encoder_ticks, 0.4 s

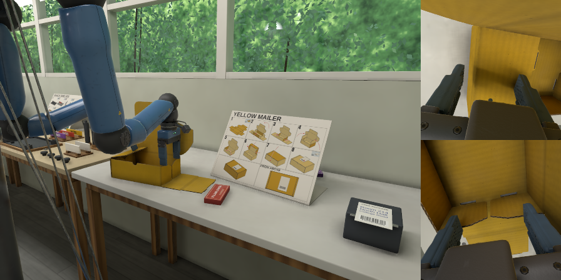R joints -12 5 105 -1 -109 -88, 451 -140 88, 1 -1 -100, 99 16 1, 87. L joints -20 -8 119 5 -94 30, 414 71 107, 25 -18 -95, 12 -97 22, 72. Torso joints 736. Base. Camera -317 -830 405, 82 53 -23, 55 -84 1
1913,2100,3237,2041,812,1050,87,1816,1962,3405,2102,976,2390,72,736,0,0,2048

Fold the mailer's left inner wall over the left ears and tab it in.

1915,2099,3219,2049,824,1048,86,1876,1906,3373,2222,1129,2304,68,735,0,0,2048
